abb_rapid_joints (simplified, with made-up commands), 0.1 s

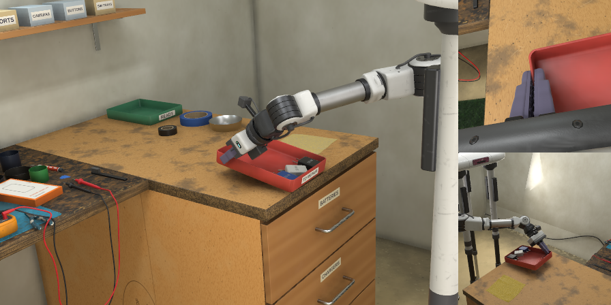R joints -77 89 -96 71 -139 60 73, -3 754 62, -1 79 -61, 100 3 2, 3. Torso joints 548. Camera -1055 -149 561, 72 61 -33, 63 -78 -8
MoveAbsJ [-77.3,89.0,-96.4,70.8,-138.8,60.3,72.6], v10, fine, tool0;
g_MoveTo 2.5;
Set_torso [548.2];

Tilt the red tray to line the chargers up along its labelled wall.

MoveAbsJ [-80.8,87.8,-94.8,61.9,-128.5,60.9,62.7], v400, fine, tool0;
g_MoveTo 0.0;
